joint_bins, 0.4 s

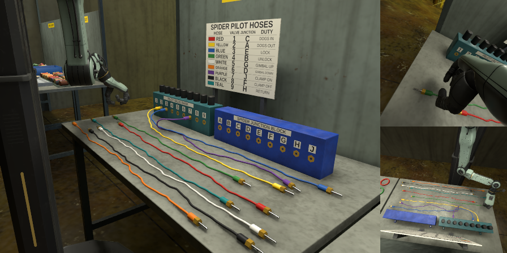R joints -78 2 97 -30 -83 78, 266 440 82, -7 13 -99, 100 5 -7, 10, tips 22 35 129, 23 78 131, 8 52 89, -13 48 80. Torso joints 813. Base. Camera 62 -1089 415, 36 89 -29, 93 -38 0

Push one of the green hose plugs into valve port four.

126 120 116 134 166 104 23 128 128 128 128 128 128 128 128 128 128 128 128 128 128 128 128
